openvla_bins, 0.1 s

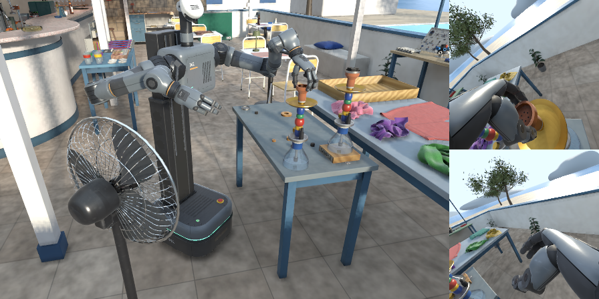R -45 -159 1160, 71 32 63, 51 39 -77, 46, tips 17 15 123, 26 78 125, 6 78 124, -13 40 67. L 345 -281 1403, 0 90 43, -70 -31 65, 53, tips 16 -13 124, 27 -81 125, 6 -84 124, -14 -43 56. Base. Camera 1492, -1 -89 -45

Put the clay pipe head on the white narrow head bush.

128 128 128 128 128 128 124 128 128 128 128 128 128 128 128 128 128 128 128 128 128 128 128 128 128 146 128 129 128 128 127 128 128 127 128 128 128 128 128 128 128
